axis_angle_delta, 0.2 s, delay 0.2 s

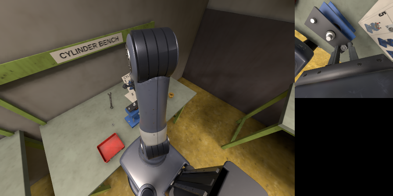R 351 -151 210, 0 0 -100, 88 -48 0, 26. Base. Camera -4 102 780, 46 -42 -78, -68 -73 0

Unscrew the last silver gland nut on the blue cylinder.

position: 0.0 0.0 0.0; rotation: 0.00 0.00 -1.00 42.4; gripper: 0.0
